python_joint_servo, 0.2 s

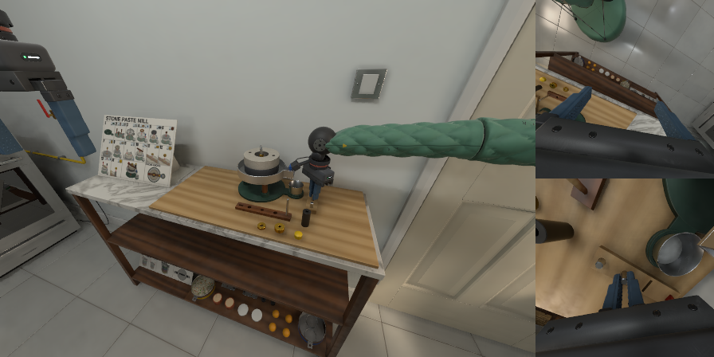R joints 108 42 -106 113 -80 81 -52, 701 -131 52, 0 0 -100, 87 50 0, 10. L joints 156 74 -108 134 136 -110 66, 376 346 354, 0 0 -100, 0 100 0, 110. Torso joints 443. Camera 149 7 446, 86 5 -51, 6 -100 0
right.servo_j([1.884, 0.734, -1.852, 1.976, -1.392, 1.419, -0.899])
right.gripper.move(0.010)
left.servo_j([2.721, 1.299, -1.878, 2.347, 2.367, -1.914, 1.145])
left.gripper.move(0.110)
torso.move(0.443)

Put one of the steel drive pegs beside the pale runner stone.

right.servo_j([1.919, 0.728, -1.835, 1.965, -1.351, 1.448, -0.907])
right.gripper.move(0.000)
left.servo_j([2.722, 1.300, -1.878, 2.348, 2.367, -1.914, 1.145])
